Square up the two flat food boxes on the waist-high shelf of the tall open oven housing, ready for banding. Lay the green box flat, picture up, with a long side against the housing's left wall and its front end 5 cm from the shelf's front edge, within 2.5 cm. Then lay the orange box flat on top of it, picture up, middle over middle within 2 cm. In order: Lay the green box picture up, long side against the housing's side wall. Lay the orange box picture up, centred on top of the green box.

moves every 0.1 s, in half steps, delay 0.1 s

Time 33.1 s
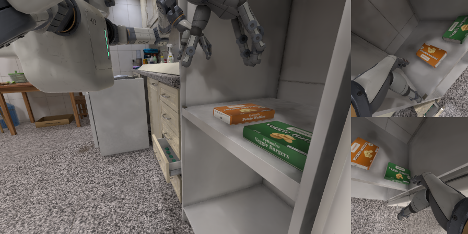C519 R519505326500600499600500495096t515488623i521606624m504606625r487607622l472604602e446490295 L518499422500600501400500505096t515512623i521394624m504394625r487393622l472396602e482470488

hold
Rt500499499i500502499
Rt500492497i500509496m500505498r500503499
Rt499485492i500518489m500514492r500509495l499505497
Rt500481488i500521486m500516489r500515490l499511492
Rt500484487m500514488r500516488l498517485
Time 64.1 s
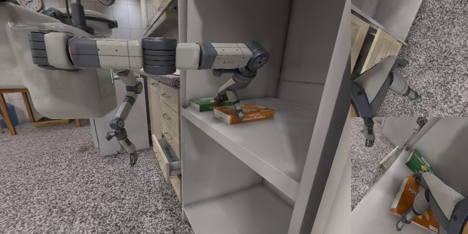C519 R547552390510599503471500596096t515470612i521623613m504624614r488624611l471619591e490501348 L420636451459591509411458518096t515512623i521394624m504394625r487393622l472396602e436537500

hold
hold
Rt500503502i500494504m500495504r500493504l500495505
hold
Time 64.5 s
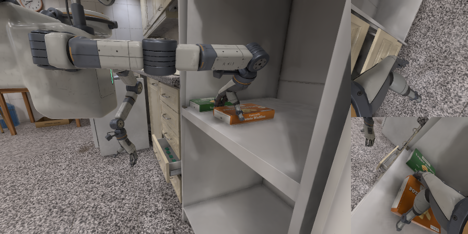C519 R547553390510599503471500596096t515470612i521623613m504624614r488624611l471619591e490501349 L420636451459591509411458518096t515512623i521394624m504394625r487393622l472396602e436537500

Rt500503502i500494504m500494504r500494504l500495505
Rt500499500i500499500m500494504r500496503l500495504
Rt500496498m500494504r500496503l500495504
Ri500501499m500495503r500495503l500496503
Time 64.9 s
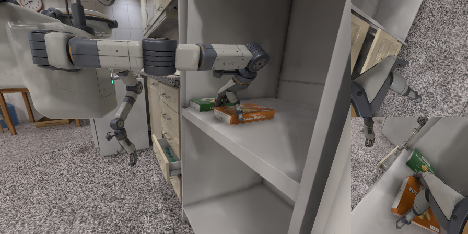C519 R547553390510599503471500596096t515473614i521618617m504617619r488617616l472612597e490501349 L420636451459591509411458518096t515512623i521394624m504394625r487393622l472396602e436537500

Rt500502501i500500501m500499500l500499501
Rt500509505i500496502m500498500r500498501
Rt500515507i500493503m500497500r500498501
Rt500514506i500493502m500496500r500497501
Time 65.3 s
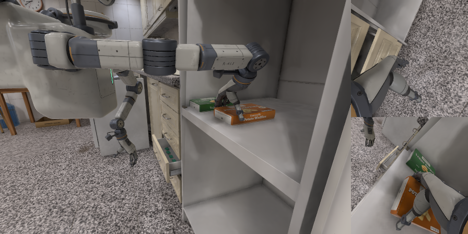C519 R547553390510599503471500596096t515471613i521619616m504614621r488614618l472609599e490501349 L420636451459591509411458518096t515512623i521394624m504394625r487393622l472396602e436537500

Rt500512505i500492504m500492503r500495502l500498501
Rt499510504i500492504m500491503r500494502l500497502
hold
Rt498510503
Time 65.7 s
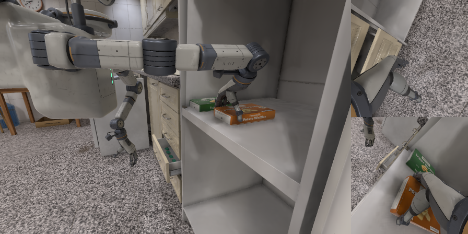C519 R547552390510599503471500596096t516478617i521615618m504613622r487613618l472607600e490501349 L420636451459591509411458518096t515512623i521394624m504394625r487393622l472396602e436537500

Rt497510503
R497502499
R484502496498500501500
R467502491498500504500
